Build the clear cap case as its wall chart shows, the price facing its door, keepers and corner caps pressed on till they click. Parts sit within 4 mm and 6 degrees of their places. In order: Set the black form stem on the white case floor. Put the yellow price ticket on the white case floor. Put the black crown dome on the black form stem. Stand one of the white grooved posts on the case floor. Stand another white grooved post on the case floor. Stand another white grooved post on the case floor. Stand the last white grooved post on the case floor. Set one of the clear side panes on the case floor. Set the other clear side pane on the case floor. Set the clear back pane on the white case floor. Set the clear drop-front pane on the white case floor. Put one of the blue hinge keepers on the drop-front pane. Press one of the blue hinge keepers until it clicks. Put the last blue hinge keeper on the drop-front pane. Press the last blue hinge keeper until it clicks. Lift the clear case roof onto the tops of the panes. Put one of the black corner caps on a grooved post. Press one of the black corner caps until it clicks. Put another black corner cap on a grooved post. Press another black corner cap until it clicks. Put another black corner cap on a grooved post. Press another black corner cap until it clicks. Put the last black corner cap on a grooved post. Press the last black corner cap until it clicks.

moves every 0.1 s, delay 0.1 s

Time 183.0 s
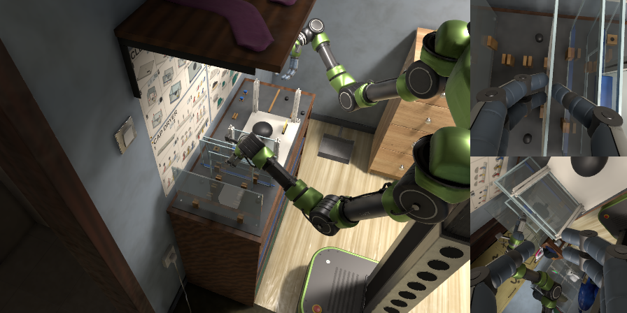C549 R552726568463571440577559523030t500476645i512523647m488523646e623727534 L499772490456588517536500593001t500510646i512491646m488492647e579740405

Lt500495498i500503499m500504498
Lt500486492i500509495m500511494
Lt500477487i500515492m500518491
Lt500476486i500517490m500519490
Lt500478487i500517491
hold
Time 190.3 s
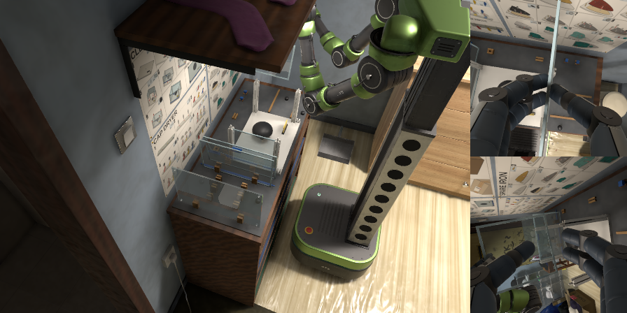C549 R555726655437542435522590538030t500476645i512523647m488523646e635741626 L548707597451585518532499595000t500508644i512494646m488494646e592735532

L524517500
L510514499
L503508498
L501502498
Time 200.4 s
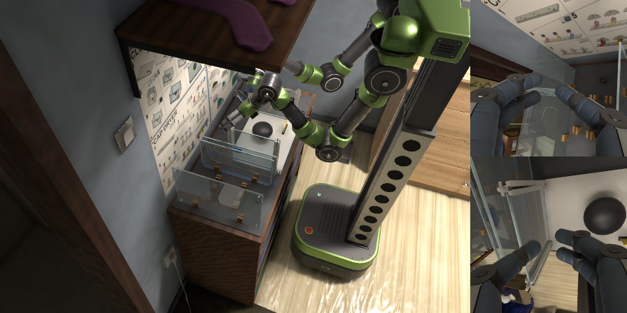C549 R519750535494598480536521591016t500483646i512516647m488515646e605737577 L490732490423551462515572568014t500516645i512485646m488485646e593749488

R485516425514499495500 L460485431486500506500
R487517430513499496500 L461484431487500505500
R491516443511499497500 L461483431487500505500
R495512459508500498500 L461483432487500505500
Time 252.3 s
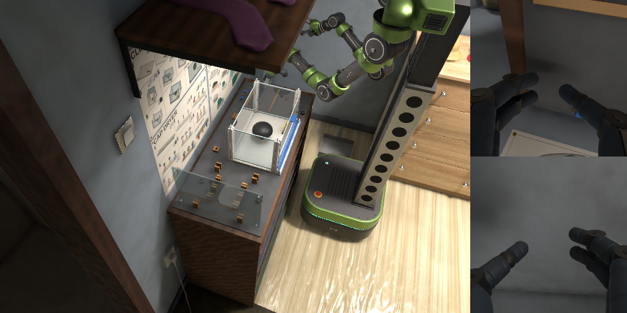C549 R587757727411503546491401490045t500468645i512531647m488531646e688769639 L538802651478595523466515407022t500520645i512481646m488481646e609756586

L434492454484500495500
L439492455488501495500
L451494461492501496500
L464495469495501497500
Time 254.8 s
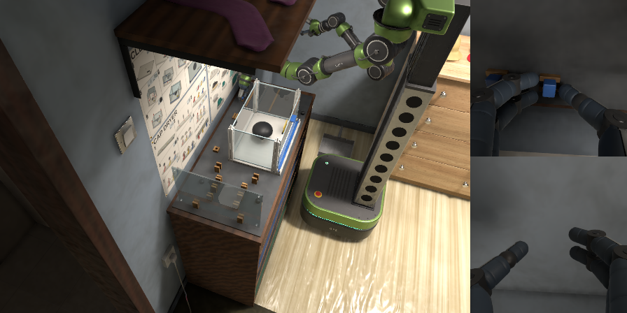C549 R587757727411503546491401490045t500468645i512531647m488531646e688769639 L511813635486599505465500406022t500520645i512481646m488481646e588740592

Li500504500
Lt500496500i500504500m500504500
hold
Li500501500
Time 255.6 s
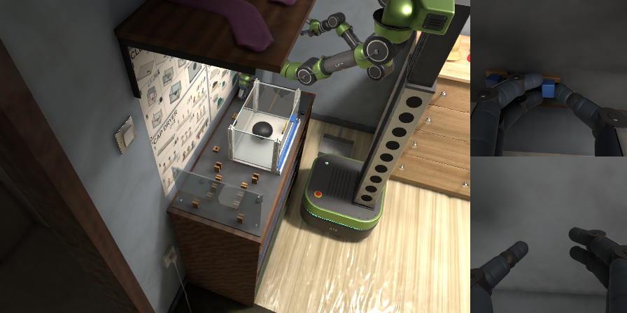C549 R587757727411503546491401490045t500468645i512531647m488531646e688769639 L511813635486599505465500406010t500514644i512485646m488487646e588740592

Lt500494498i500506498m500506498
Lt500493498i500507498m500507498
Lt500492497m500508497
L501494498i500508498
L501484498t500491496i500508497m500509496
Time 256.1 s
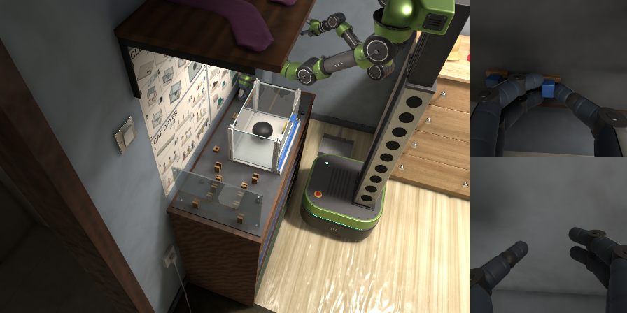C549 R587757727411503546491401490045t500468645i512531647m488531646e688769639 L511813635486599505465500406009t500513644i512486646m488488646e588740592

L506473506500502500500m500509497
L515466520501506500500t500492497m500508497
L525464533501511499500i500506498
L532465540501514498500t500493497
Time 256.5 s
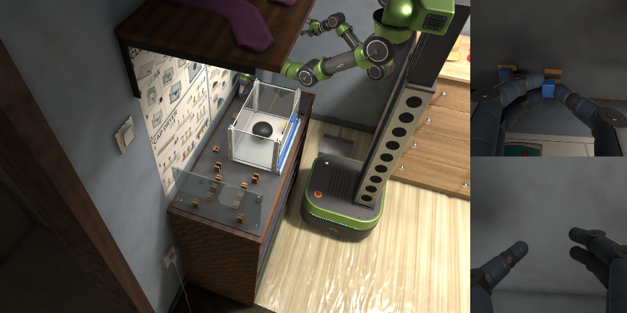C549 R587757727411503546491401490045t500468645i512531647m488531646e688769639 L513806637486599506463500407008t500513644i512487646m488488646e590742592

L533469539501514498500t500492497
L527475532501512498500
L519484521
L510491510500504499500
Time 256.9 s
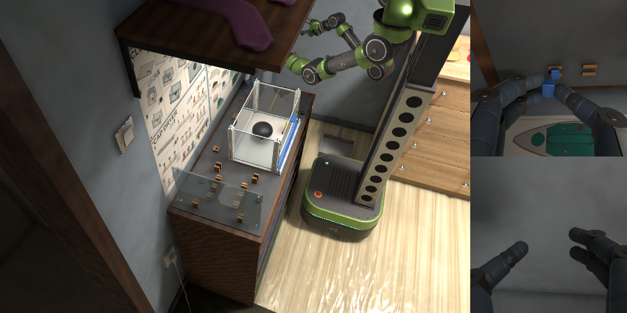C549 R587757727411503546491401490045t500468645i512531647m488531646e688769639 L523795651489599509449502414009t500513644i512486646m488488646e595742596

hold
hold
hold
hold
R501494499e499495501 L500494499e499495500
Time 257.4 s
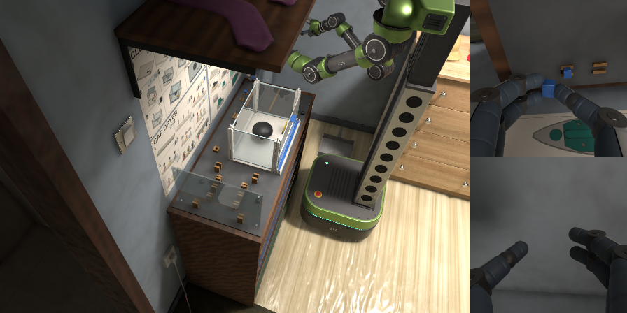C549 R587757727411503546491401490045t500468645i512531647m488531646e688769639 L525793653490599509446502416009t500513644i512486646m488488646e596742597

R501486499e499487501 L500486499e499486500
R501476499e499479502 L500476499e499478500
R501469498e498475502 L501469498e499474500
R501468498e498474503 L501468498e499473500
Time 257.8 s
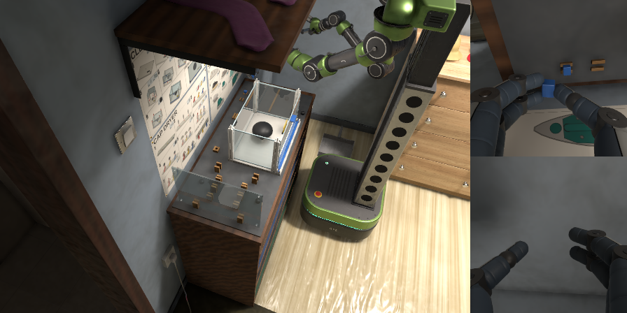C549 R587753727411503546491401490045t500468645i512531647m488531646e688766639 L525790653490599509446502416009t500513644i512486646m488488646e596739597

R500469498e498474502 L501470498e499473500
R500472499e499474502 L501473499e499472500
R500476499e500473500 L500477499e499472500
R501485499e501479499 L500485499e499478500
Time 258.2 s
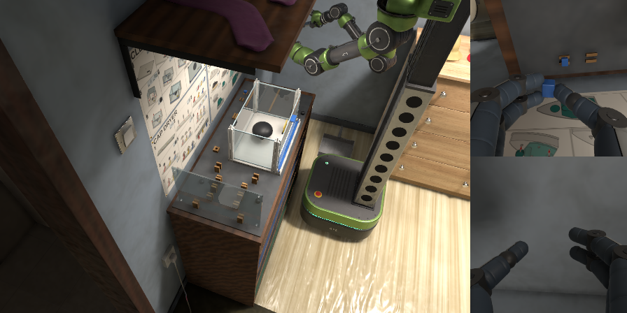C549 R587743727411503546491401490045t500468645i512531647m488531646e688757640 L525779653490599509446502416009t500513644i512486646m488488646e596730597

hold
hold
Lt500493498
hold
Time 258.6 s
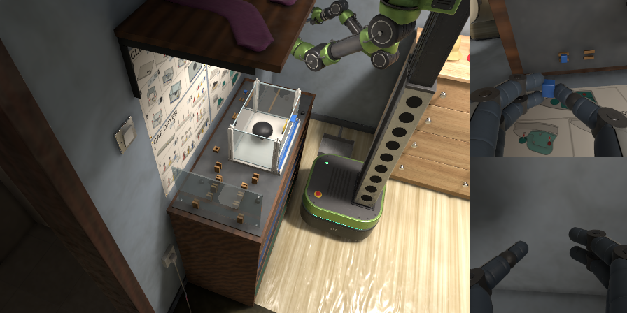C549 R587739727411503546491401490045t500468645i512531647m488531646e688752639 L525776653490599509446502416009t500513644i512486646m488488646e596724597

hold
L511503493m500507498
L522508486501499501500t500493497
L537514476t500494498i500505498m500506498
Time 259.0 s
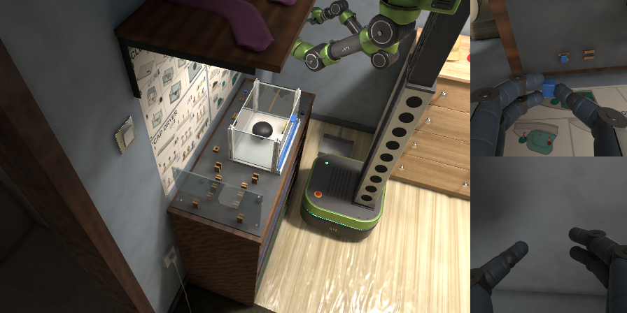C549 R587739727411503546491401490045t500468645i512531647m488531646e688752639 L525776653490599509446502416009t500513645i512487646m488488646e597725597

L548517469501498502500
L556520463501498502500
L561522461501498503500
L562523459502499502500
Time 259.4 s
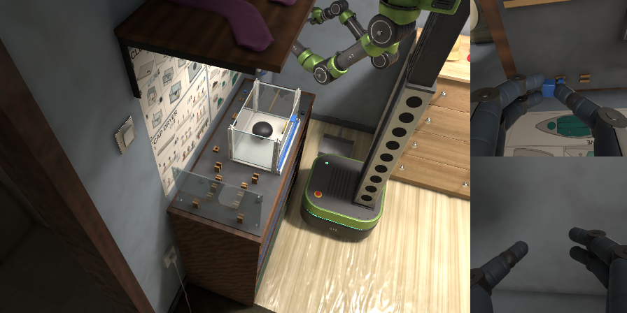C549 R587739727411503546491401490045t500468645i512531647m488531646e688752639 L540782645488599510448502415009t500514645i512487646m488488646e609738586

R500499499 L563523459502499502500t500495498m500505498
L562522458502499502500
L562521458502499503500i500504499
L563519457503499503500
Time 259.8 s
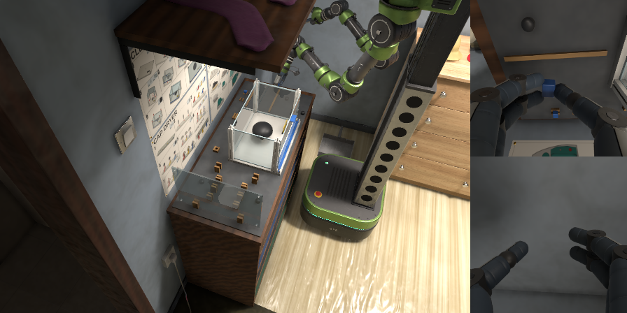C549 R587739727411503546491401490045t500468645i512531647m488531646e688752639 L561789631484598512449502414009t500514645i512487646m488488646e625749569

L563518456504499503500
L560517453504498503500
L554515449504497503500
L540511441502494502500
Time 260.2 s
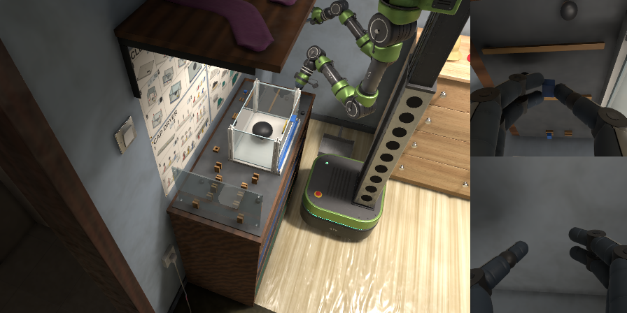C549 R587739727411503546491401490045t500468645i512531647m488531646e688752639 L582796617480597516450504413009t500514645i512486646m488488646e640753547

L523507434500492500500
L503504436497490499500
L489503444495489498500
L482507464
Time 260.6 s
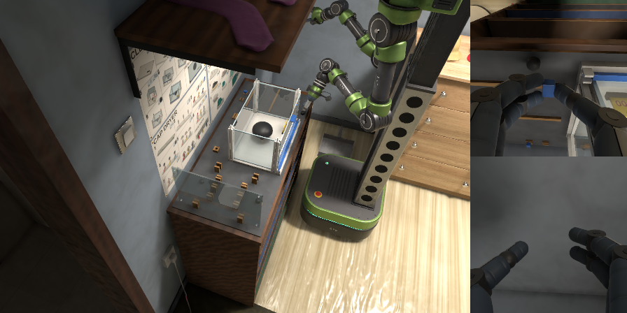C549 R587739727411503546491401490045t500468645i512531647m488531646e688752639 L591799597477596515457504410009t500514645i512486646m488488646e649751527

L481511482496495499500
L487511495
L493506499
hold
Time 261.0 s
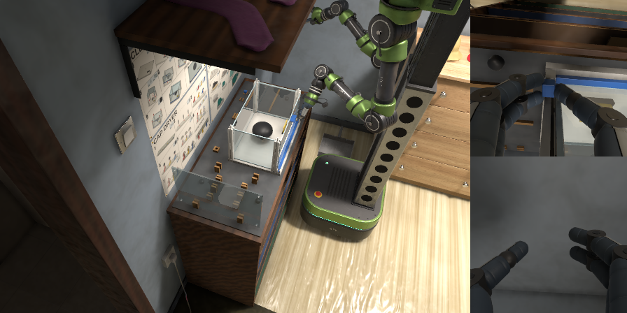C549 R587739727411503546491401490045t500468645i512531647m488531646e688752639 L585802588478597509464501407009t500514645i512486646m488488646e652750528

hold
hold
hold
L500500500
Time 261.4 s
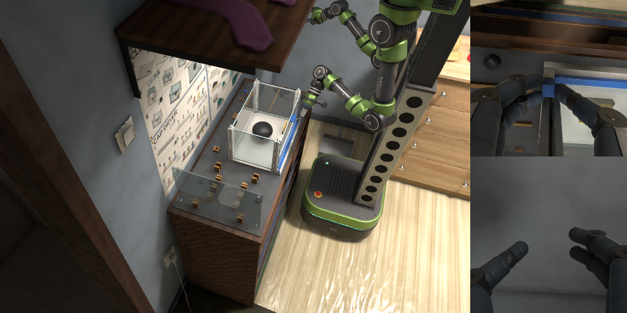C549 R587739727411503546491401490045t500468645i512531647m488531646e688752639 L585803587478597509464500407009t500514645i512486646m488488646e652750528

L498502500
L496503500
L496504500
L496504500
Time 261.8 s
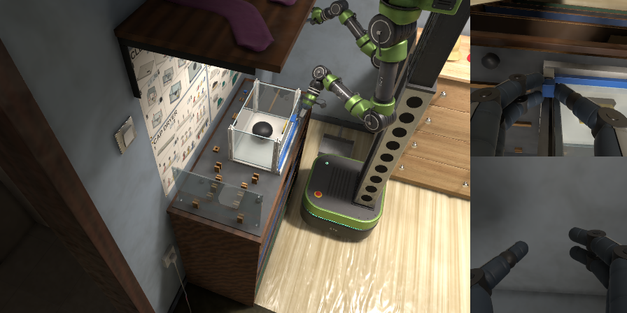C549 R587739727411503546491401490045t500468645i512531647m488531646e688752639 L584803588478597509464500407009t500514645i512486646m488488646e652750528

L498505500
L499506500t500496499
L500506500t500497499i500503499m500504499
L500506500
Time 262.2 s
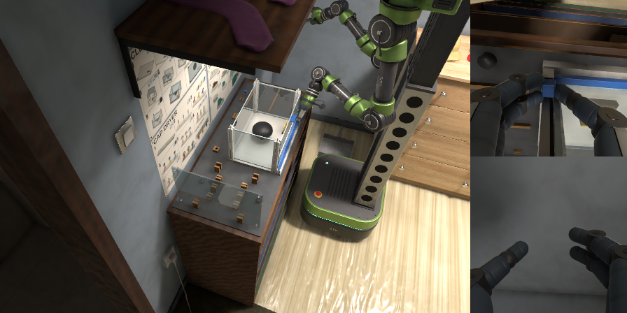C549 R587739727411503546491401490045t500468645i512531647m488531646e688752639 L583805588478597509464500407010t500514645i512486646m488488646e652751529

hold
Lm500505498
Lt500496499i500504499
Lm500506498
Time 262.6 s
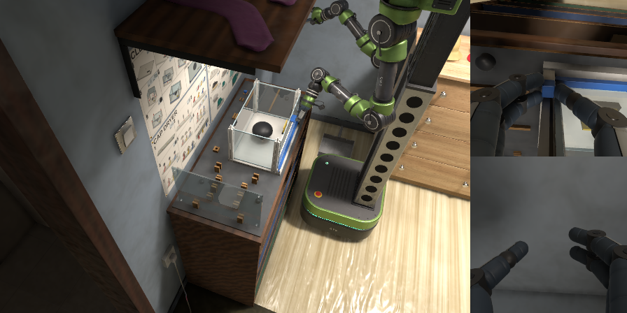C549 R587739727411503546491401490045t500468645i512531647m488531646e688752639 L583806588478597509464500407010t500514645i512486646m488487647e652751529

Lt500495498i500504498
Lt500496499i500503499m500505499
Lt500499500i500501500m500502500
Lt500501500i500499500m500499500
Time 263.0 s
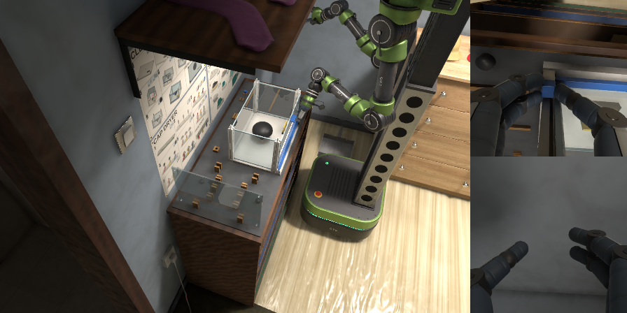C549 R587739727411503546491401490045t500468645i512531647m488531646e688752639 L583806588478597509464500407009t500514645i512487646m488487647e652751529

Lt500502500i500498500m500498500
Lt500504500i500496500m500496499
Lt500504500i500496500m500496499
hold
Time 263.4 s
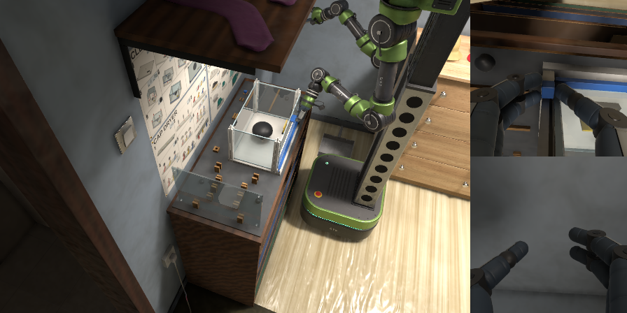C549 R587739727411503546491401490045t500468645i512531647m488531646e688752639 L583806588478597509464500407016t500517645i512483646m488484646e652751529

Li500499500m500498500
L501498499
L501491499m500499500
L501484500t500501500
L502483506i500499500m500499500
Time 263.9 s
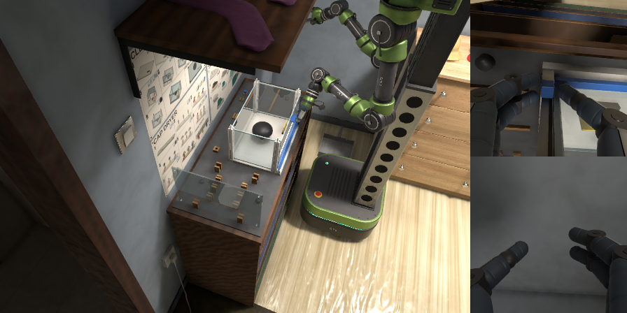C549 R587739727411503546491401490045t500468645i512531647m488531646e688752639 L583806588478597509464500407019t500519645i512482646m488482646e652751529

L504487512
L505495515t500501500
L505502513
L503507509
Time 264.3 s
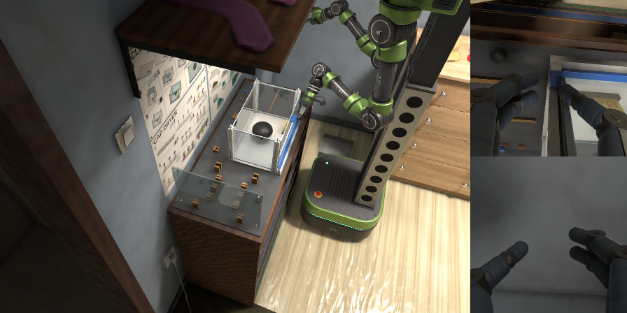C549 R587739727411503546491401490045t500468645i512531647m488531646e688752639 L584801591478597509464500407021t500520645i512481646m488481646e650751530

L502508504
L501509501
L501510499
Lt500500501
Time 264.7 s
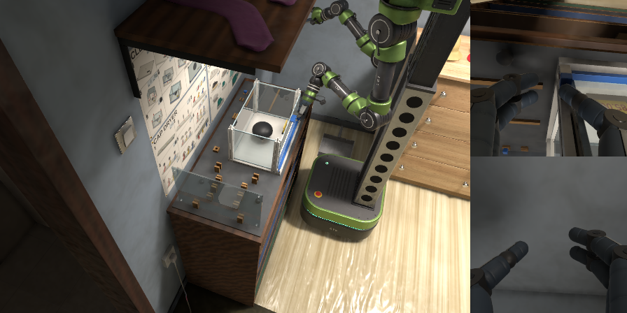C549 R587739727411503546491401490045t500468645i512531647m488531646e688752639 L585803593477597508464500407021t500520645i512481646m488481646e649751531

L501507500501500499500
L501503500t500501502
L501498500
L501494499t500501502
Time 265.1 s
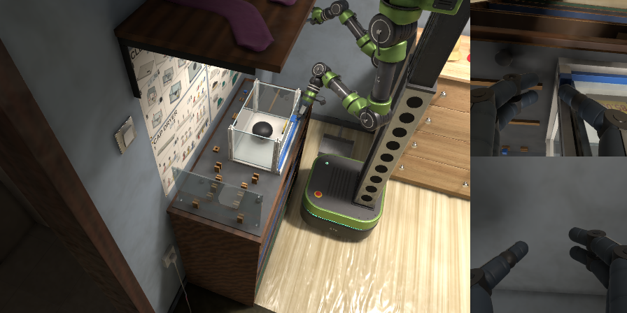C549 R587739727411503546491401490045t500468645i512531647m488531646e688752639 L585803593477597508464499407021t500520644i512481646m488481646e649751532

L501492499
L501492499
Lt500500499
hold
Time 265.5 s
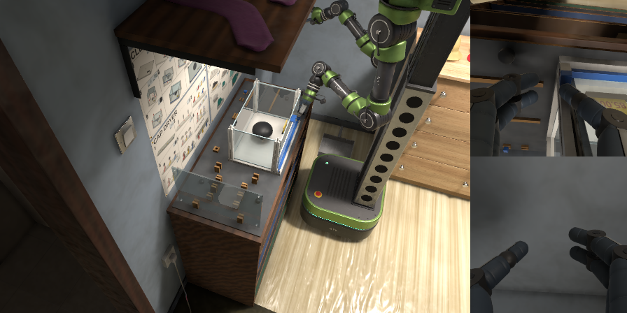C549 R587739727411503546491401490045t500468645i512531647m488531646e688752639 L585801593478597509464500407022t500521646i512481646m488481646e649751532

hold
hold
hold
L508493496504500499500
L515487493508500497500
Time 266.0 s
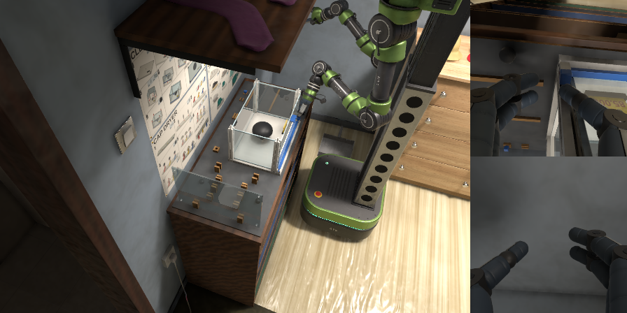C549 R587739727411503546491401490045t500468645i512531647m488531646e688752639 L585801593478597509464501407022t500521645i512481646m488481646e649751532

L520482490510500496500
L519483490510500496500
L513488493507500497500
L507494497
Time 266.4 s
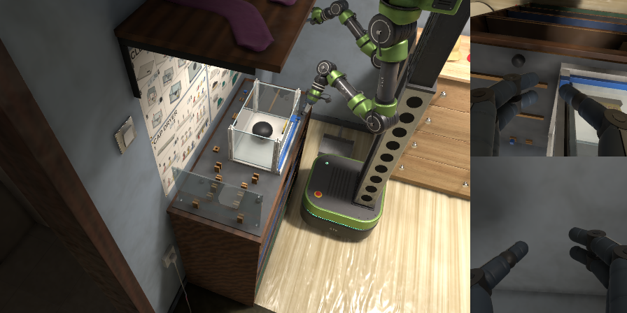C549 R587739727411503546491401490045t500468645i512531647m488531646e688752639 L591795591482596520465512407022t500521645i512481646m488481646e653750525

hold
L501499500
hold
hold
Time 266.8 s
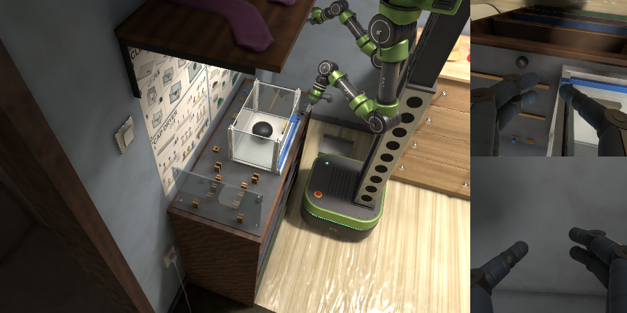C549 R587739727411503546491401490045t500468645i512531647m488531646e688752639 L592794590483596521465514408022t500521645i512481646m488481646e655749523

L502492509505498503500
L502482520510496506500
L501468534517494510500
L499458543521492512500
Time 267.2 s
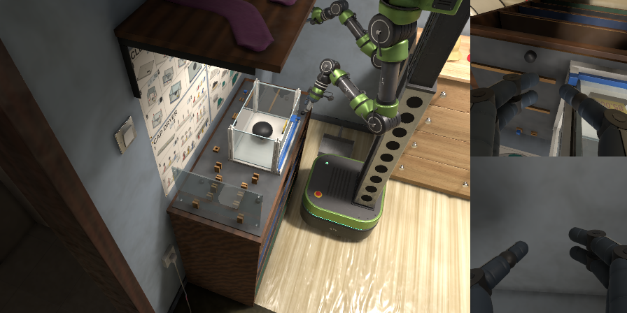C549 R587739727411503546491401490045t500468645i512531647m488531646e688752639 L592791594478594527466519408022t500521645i512481646m488481646e654749523

L492450548524490513500
L483446548523488514500
L469445540520487514500
L457447529517486513500
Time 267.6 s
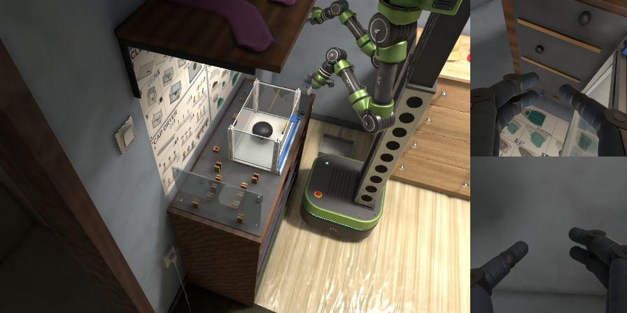C549 R587739727411503546491401490045t500468645i512531647m488531646e688752639 L586772612457577547474539412022t500521645i512481646m488481646e648751528

L445450514514485512500
L439454502511484511500
L435457491510484511500
L434459484510484512500
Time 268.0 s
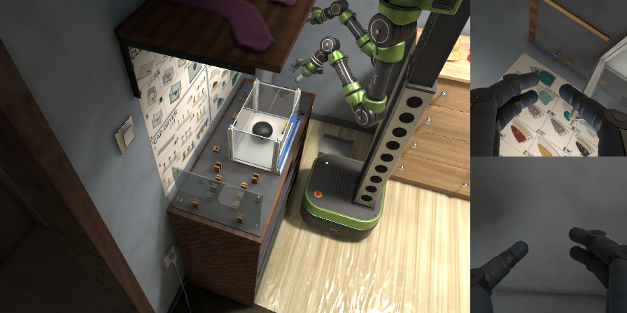C549 R587739727411503546491401490045t500468645i512531647m488531646e688752639 L566756615440564548484549414022t500521645i512481646m488481646e644753540

L435460479511485512500
L437459476512486513500
L439457473513487513500
L440456471513488513500
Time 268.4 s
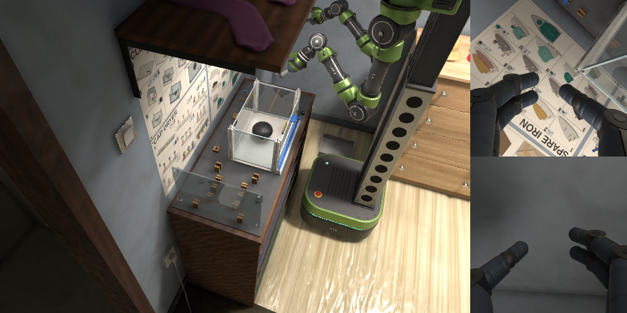C549 R587739727411503546491401490045t500468645i512531647m488531646e688752639 L546744609426550545490557418022t500521645i512481646m488481646e640753546

L444456470512488513500
L448459471512489513500
L458465476510491511500
L469473482508494508500
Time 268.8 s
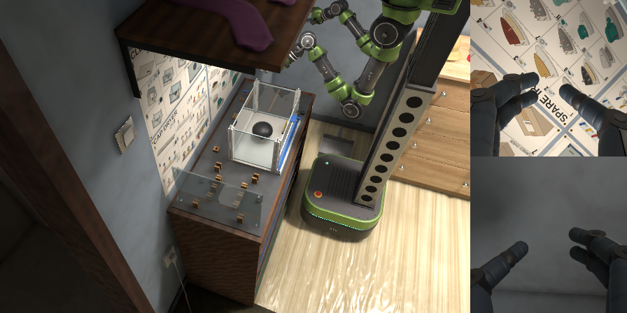C549 R587739727411503546491401490045t500468645i512531647m488531646e688752639 L525727598413531540490568427022t500521645i512481646m488481646e631752552

L483484489
L493492494
hold
hold
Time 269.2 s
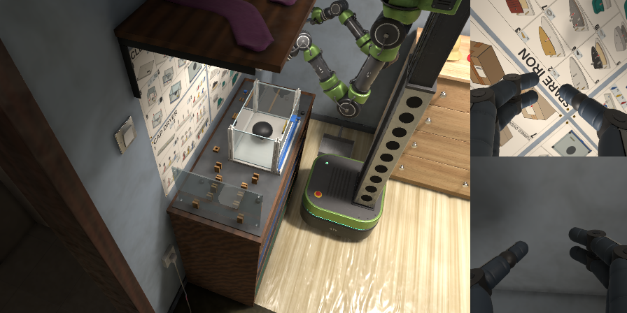C549 R587739727411503546491401490045t500468645i512531647m488531646e688752639 L521723595411526538490570429022t500521645i512481646m488481646e629752553

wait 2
B500503500
B500512500
B500524500
B500537500
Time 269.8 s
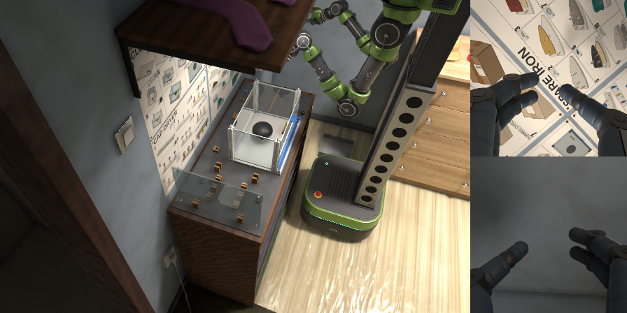C549 R587739726411503546491401490045t500468645i512531647m488531646e687752637 L520723594411526538490570429022t500521645i512481646m488481646e628752551

B500549499
B503563493
L515494503500500502500 B510578477
B515589472
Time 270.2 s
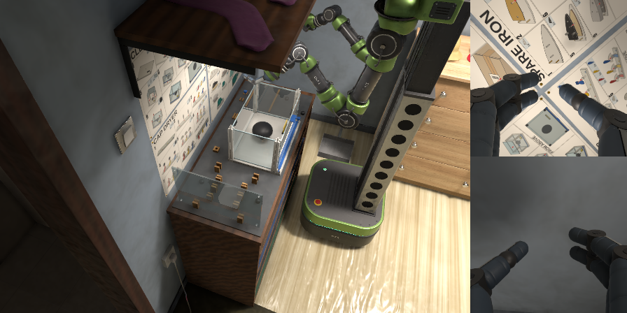C549 R574739706409504541490401488045t500468645i512531647m488531646e684752624 L514725571410527534495570429022t500521645i512481646m488481646e630752535

B512585484
B503571496
B501558503
B498544503
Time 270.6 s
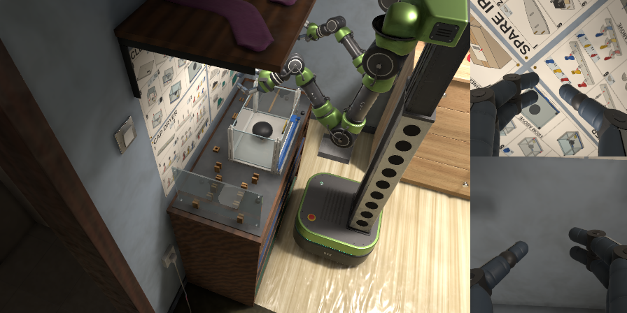C549 R573738681412503547492401489045t500468645i512531647m488531646e671752593 L506722550411525539489570430022t500521645i512481646m488481646e613752508

B496532502
B495520501
B496508501
hold
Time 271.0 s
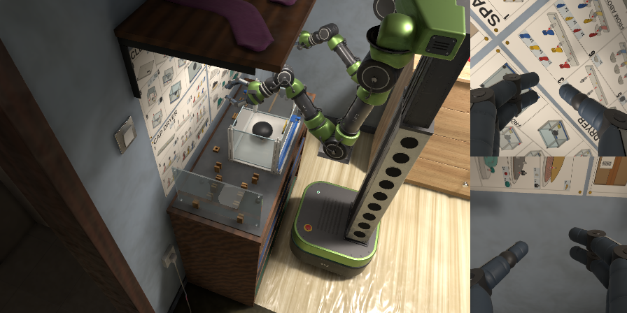C549 R564739667411503546491401490045t500468645i512531647m488531646e665752579 L497723535411526538490570429022t500521645i512481646m488481646e606752493

hold
hold
hold
hold
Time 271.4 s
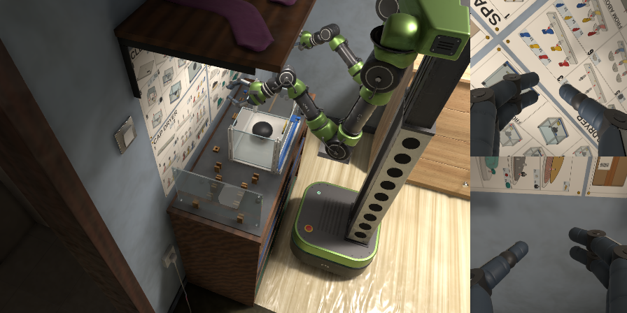C549 R565739668411504546491401490045t500468645i512531647m488531646e666752580 L498723536411526538490570429022t500521645i512481646m488481646e606752493

hold
hold
hold
hold
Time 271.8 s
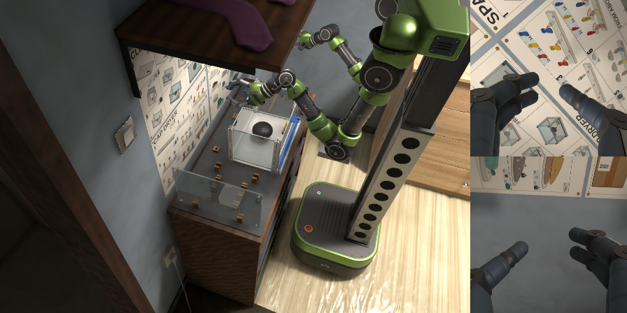C549 R565739667411503546491401490045t500468645i512531647m488531646e666752579 L498723535411526538490570429022t500521645i512481646m488481646e606752493

hold
hold
hold
R493508497503495493500t500503500i500496500m500497500
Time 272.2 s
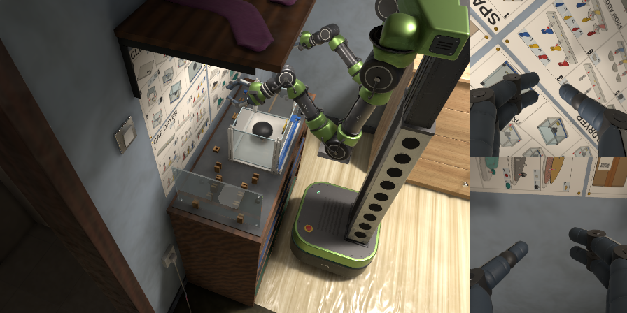C549 R565739667411503546491401490045t500468645i512531647m488531646e665752580 L498723536411526538490570429022t500521645i512481646m488481646e606752493

R485519494506490486500t500512500i500488500m500489500
R475531492509485478500m500489500
R469538490511481473500t500503499i500497499m500498500
R466541490512479470500t500511496i500491497m500492498
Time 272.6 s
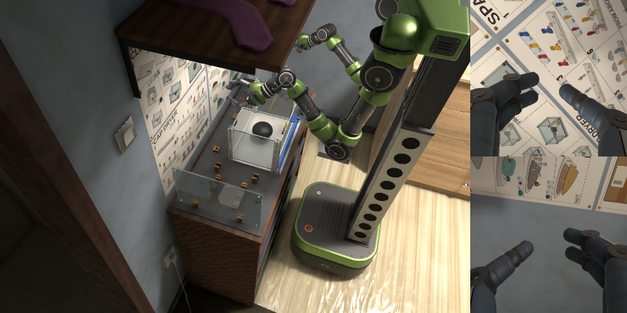C549 R561745666409513538479404483029t500477646i512523647m488524646e663753583 L498723536411526538490570429022t500521645i512481646m488481646e606752493

R465542489513478468500t500502500i500498500m500499500
R465542488512477468500t500510497i500491498m500492498
R465541487512477467500t500514495i500488497m500488497
R465541488512477467500t500500501i500499500m500500501
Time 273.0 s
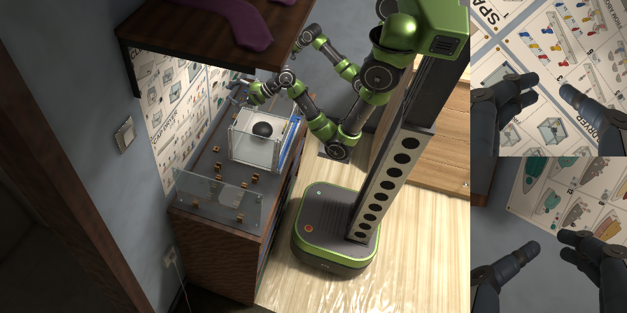C549 R549760662411541519455420461019t500483644i512517646m488520646e653753593 L498723536411526538490570429022t500521645i512481646m488481646e606752493

R465541488512477468500t500493503i500506502m500503502
R465540487512477468500
R466540486511478468500
R466538485511478468500
